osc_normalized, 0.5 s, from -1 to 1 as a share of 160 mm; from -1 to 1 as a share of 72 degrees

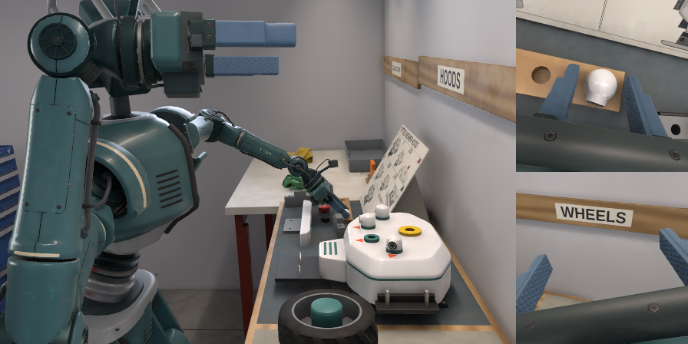R 374 -398 545, 97 22 -7, 23 -94 25, 110. L 475 577 33, 68 0 -73, 1 -100 0, 46. Base. Camera 424 -925 550, -14 96 -24, 99 13 -7

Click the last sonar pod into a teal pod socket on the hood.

[0.000, 0.000, 0.000, 0.000, 0.000, 0.000, -1.00, 0.000, 0.000, 0.000, 0.000, 0.000, 0.000, 1.00, 0.000, 0.000, 0.000]
